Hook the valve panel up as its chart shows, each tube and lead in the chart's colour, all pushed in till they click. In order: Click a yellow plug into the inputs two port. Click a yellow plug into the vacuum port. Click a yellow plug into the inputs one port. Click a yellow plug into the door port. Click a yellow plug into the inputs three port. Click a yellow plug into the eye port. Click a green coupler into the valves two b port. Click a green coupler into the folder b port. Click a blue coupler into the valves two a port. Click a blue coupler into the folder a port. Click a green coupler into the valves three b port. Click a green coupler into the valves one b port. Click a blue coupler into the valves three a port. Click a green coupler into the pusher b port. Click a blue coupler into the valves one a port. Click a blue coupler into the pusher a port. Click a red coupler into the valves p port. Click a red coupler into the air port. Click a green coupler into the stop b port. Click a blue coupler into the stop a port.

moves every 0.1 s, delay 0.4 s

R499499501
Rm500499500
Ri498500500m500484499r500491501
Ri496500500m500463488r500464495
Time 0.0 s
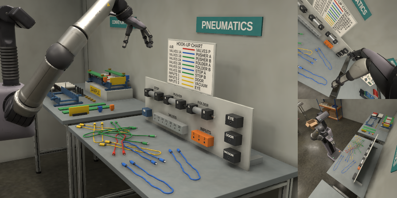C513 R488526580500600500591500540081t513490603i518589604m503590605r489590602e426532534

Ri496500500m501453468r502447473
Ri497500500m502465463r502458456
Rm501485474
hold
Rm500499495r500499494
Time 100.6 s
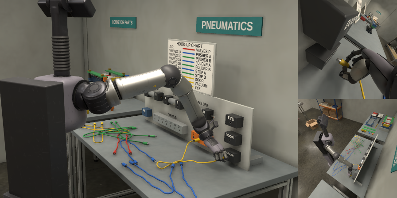C513 R580652594526596513541501409004t515527590i518548592m506538552r492536547e519555575

R504499503
R503499502
R503498502t500512495i499488492
R503497503t500513495i498487491
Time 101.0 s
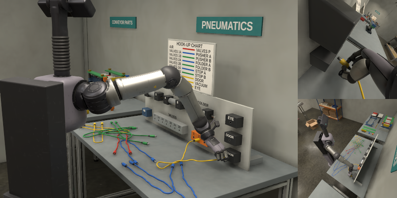C513 R582652595527595513541500409004t518526590i516548592m506538552r492536547e519557576

R503497503t502515493i500485489
R503498503t503517491i503484488
R504498503t504520489i504482487
Rt505522487i505481485
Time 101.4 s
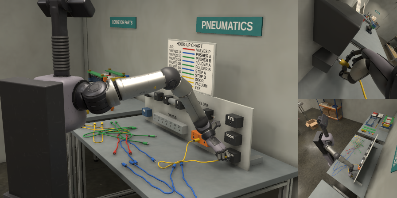C513 R583651595527595513541500409004t515527590i516548592m506538552r492536547e519558577

R499499500t505523486i505479484
hold
hold
hold
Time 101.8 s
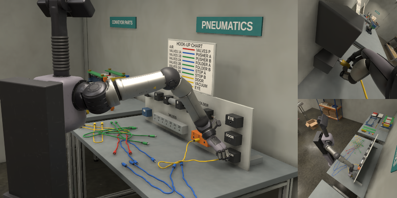C513 R583651596527595512541500409004t514527589i515548591m506538552r492536547e519558577

R500499501
hold
hold
hold
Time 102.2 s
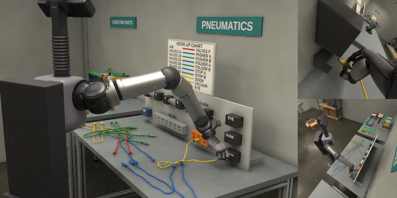C513 R583651596527595513541500409003t515527590i515548591m506538552r492536547e519558577

hold
hold
hold
hold
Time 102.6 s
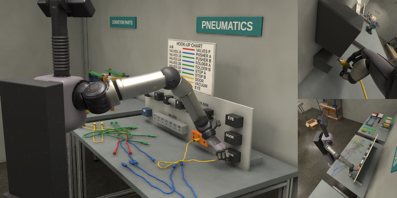C513 R583651596527595513541500409003t515528590i515548591m506538552r492536547e519558577

hold
R499499500
R496499498
R491499496
R485500492501500501500t504521487i505480485
R482500490t503517491i504483489m500500499r500501499
Rt502513494i503487492
R494500497t500510496i502489494
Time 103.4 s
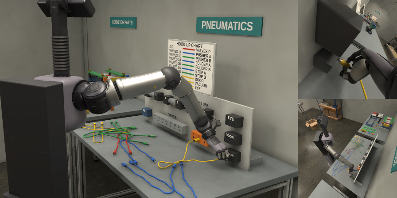C513 R582651595527595513541500409003t516527590i515548591m506538552r492536547e519557576

R502500502
R505500504m500500501
hold
Rt501512494i500488492r500499501
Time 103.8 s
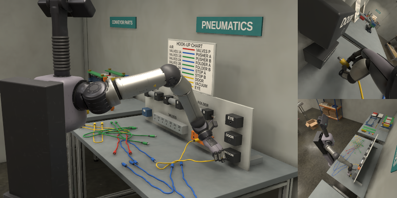C513 R578652593526595514541502409004t518527590i515548592m506538552r492537546e519554574

hold
hold
Ri502489494
hold
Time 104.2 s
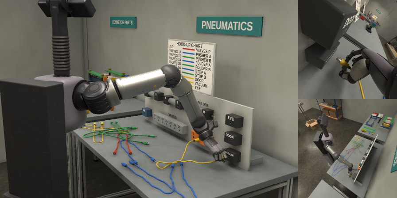C513 R579652594526596514541502409004t516526590i518548592m506538552r492537546e519555575

R500499500499496501500
R502498500499492502500t500512495i499488492
R503498500499489502500
R503497500499488502500
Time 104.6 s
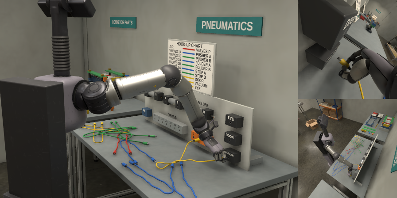C513 R579652594526596514541502409004t517526590i517548592m506538552r492536547e519555575

R503498501
R504498502
R504499502
R504499503
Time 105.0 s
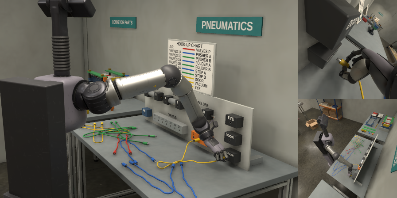C513 R580652594523596515549501413004t516526590i517548592m506538552r492536547e519555573

R504499503
R504499503
R504499503
R503499502
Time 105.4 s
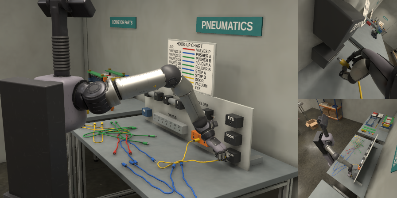C513 R581652594521596515553501415004t516526590i516548592m506538552r492536547e520555573

R504498503t502513494
R505498504t503515492i503486490
R500500501t503518490i503483488
R499500501t504520489i504482487
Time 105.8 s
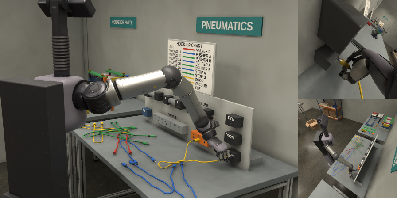C513 R583652595521597515553501415004t515526590i516548592m506538552r492536547e520557574

hold
hold
hold
hold
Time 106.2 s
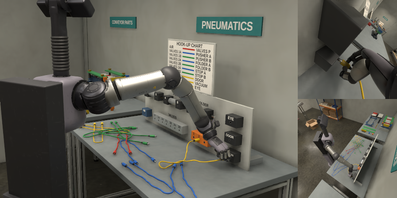C513 R583651595522596515553501415004t515527590i515548591m506538552r492536547e520557574

Rt503520489
Rt503522487i505480485
Rt503523486i505479484
Rt504523486
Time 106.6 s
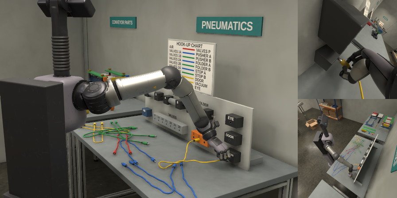C513 R583652595522596515553501415004t515527590i515548591m506538552r492536547e520557574

hold
hold
hold
hold
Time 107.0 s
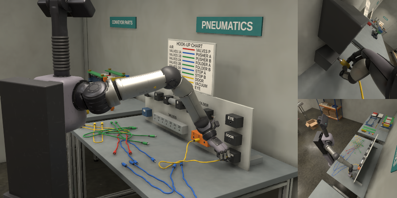C513 R583652595522596515553501415003t515527590i515548591m506538552r492536547e520557574

hold
R496498498
R491498496
R485498492500499500500
R482498491t501519489i504482487
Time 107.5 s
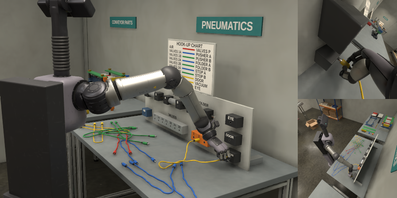C513 R583652595522596515553501415003t516527590i515548591m506538552r492536547e520557574

Rt500515492i503485490m500500499r500501499
R495498498t500511496i502489494
R502499501
R505499503
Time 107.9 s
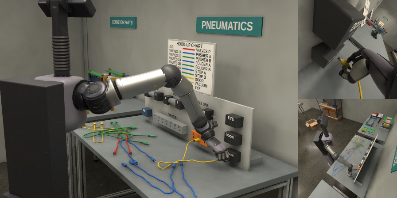C513 R579651593521596515554501416003t517527590i515548591m506538552r492536547e519554572

R504499503
hold
hold
hold
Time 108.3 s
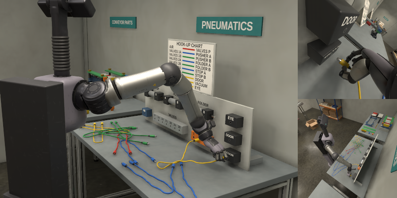C513 R579651593521596515554501416004t516526591i518548592m506538552r492537546e519553572

hold
hold
hold
Rt502512494i500488493m500499501r500499501
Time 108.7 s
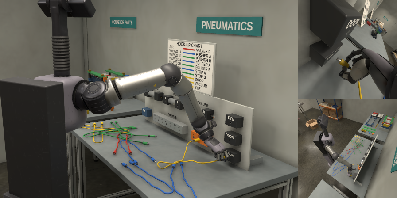C513 R580651593521596515554501416004t516526591i518548592m506538552r492537546e519554572

hold
R500500501501504499500
R500502502501508499500i503489494
R501503503501511499500
R502503503
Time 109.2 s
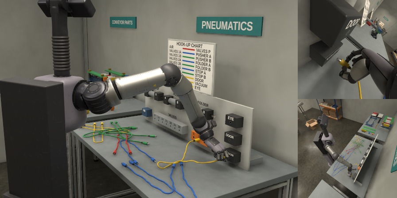C513 R580651593521596515554501416004t516526591i515548592m506538552r492536546e519554572

R503501503500504499500
R504500503
R504499503
R504499503
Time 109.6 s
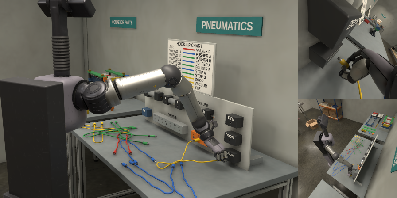C513 R580652594524596514547502412004t517526590i515548592m506537552r492536547e520556574

R503498502
R503498502
R502497502
R502497502t500512494i503489493
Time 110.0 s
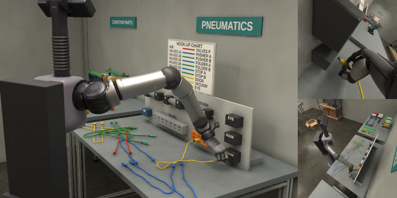C513 R582653595524596514545501411004t517526590i515548592m506537552r492536547e520558575

R502497503t500515492i503486491
R503498504t501517491i504484489
R503499504t502519489i505482487
R499499501t503521487i505480484
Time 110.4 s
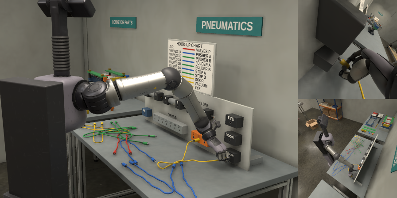C513 R583652595525596514545501411004t516526590i515548592m506537552r492536547e520558576

Rt503522486i505479483
hold
hold
Rt502521487
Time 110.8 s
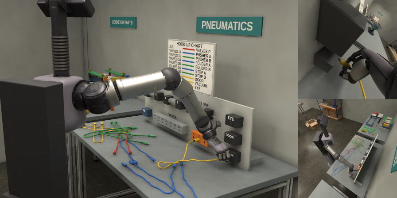C513 R583652595524596514545501411003t515527590i515548592m506537552r492536547e520558576

hold
Rt502522486i505478482
hold
hold
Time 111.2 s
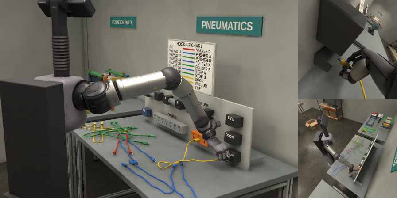C513 R583652596525596514545501411003t516528590i515548592m506537552r492536547e520558576

hold
hold
hold
hold
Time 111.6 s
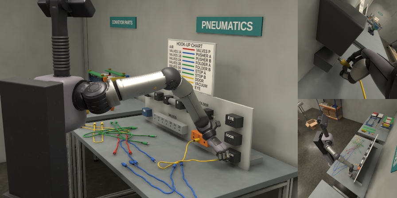C513 R583652595525596514545501411002t515528590i515548592m506537552r492536547e520558576

hold
R495499499
R490499497
R484500493t503521488i505479484
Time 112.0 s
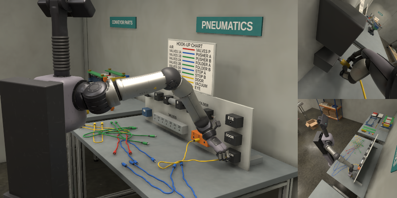C513 R583652595525596514545501411002t515528590i515548592m506537552r492536547e520558576

R482501491t502517491i504482488m500501499r500501499
Rt501512494i503486491
R495500497t500510495i502488493
R502500501500500501500
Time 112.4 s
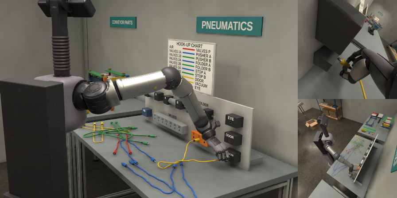C513 R581652595525596514545501411003t515528590i515548592m506537552r492536547e520556575

R504499503m500500501
R503499503
hold
hold
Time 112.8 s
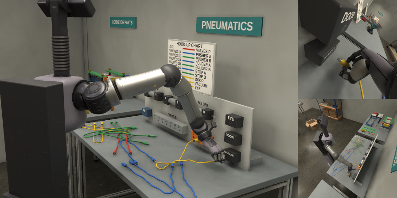C513 R578652593525596514545501411004t515527590i517548592m506538552r492537546e519555574

hold
R499499500500501499500
R500501499501504496500t503511495i499488492r500499501
R501502499502508494500
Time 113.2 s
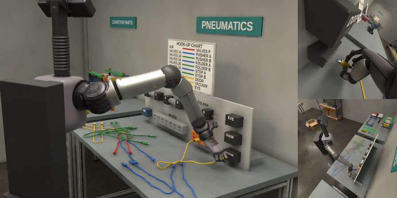C513 R579652594524596514545502411004t514527590i519548592m506538552r492537546e520556574

R502503498503511492500
R503503499503511492500
R503502500502508494500
R504500502
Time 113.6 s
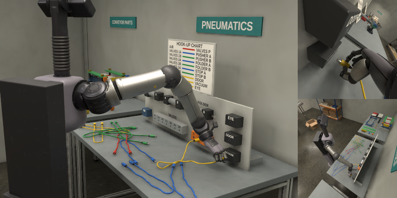C513 R579653594527595514541501409004t515527590i515548592m506538552r492536547e520556575

R504499503
R505499503
R505499503
R505499503
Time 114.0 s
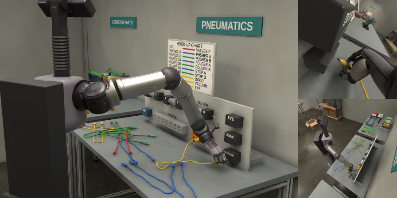C513 R581654594536593513532501405004t516527590i515548592m506538552r492536547e519558577

R504497503
R502496503
R502495503t501512495
R503495503t501515493i503485490
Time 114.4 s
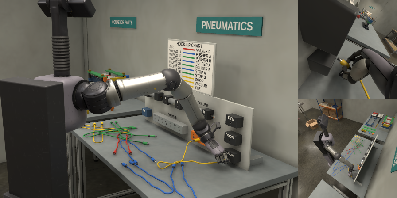C513 R583654595536593513531501405004t516527590i515548592m506538552r492536547e520560578

R503496503t502517491i504483488
R499500501t503520489i505481485
R499499501t504521488i505480484
hold
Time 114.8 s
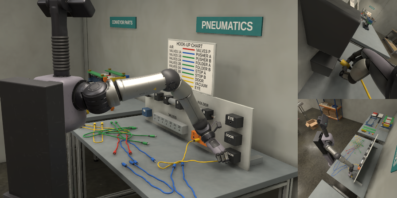C513 R584653595536593513531501405004t515527590i515548592m506538552r492536547e520560578

R500498501t503521488
hold
hold
Rt503522487i505479483
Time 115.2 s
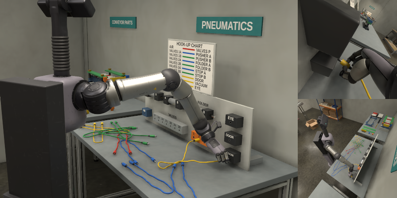C513 R583653595536593513532501405003t515527590i515548592m506538552r492536547e520560578

Rt503523486i506478482
hold
hold
hold
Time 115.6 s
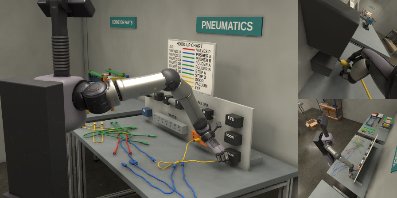C513 R583653595536593513532501405003t515527590i515548592m506538552r492536547e520560578

hold
hold
hold
hold
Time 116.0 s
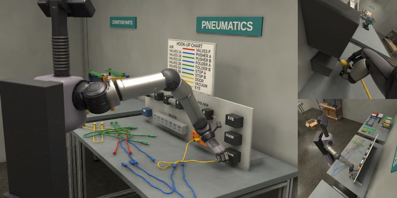C513 R583653595536593513532501405003t515528590i515548592m506538552r492536547e520560578

R495497499
R491498496
R485500492t503521487i505479484
R483502490t502517491i504483488m500500499r500501499
Rt501512494i503486491
R495500498t500510496i502488493
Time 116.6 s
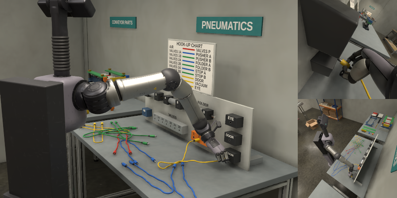C513 R583653595536592513532501405003t515528590i515548592m506538552r492536547e519558578

R501499501
R504499503t501511495m500500501
hold
R502499502
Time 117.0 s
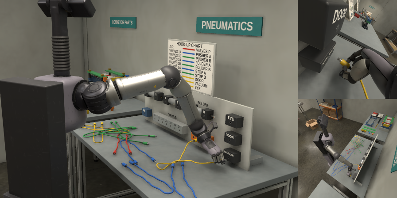C513 R579653592536592513532501405004t515527590i516548592m506538552r492537546e519556576

hold
hold
hold
hold
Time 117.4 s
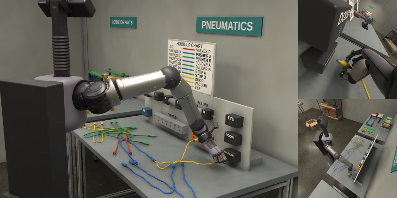C513 R580653593536593513532501405004t514526590i518548592m506538552r492537546e519557577

hold
hold
hold
Rt503512495r500499501
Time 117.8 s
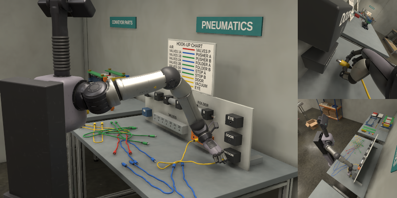C513 R580654593536592513532501405004t514526590i518548592m506538553r492537546e519557577

hold
hold
hold
hold
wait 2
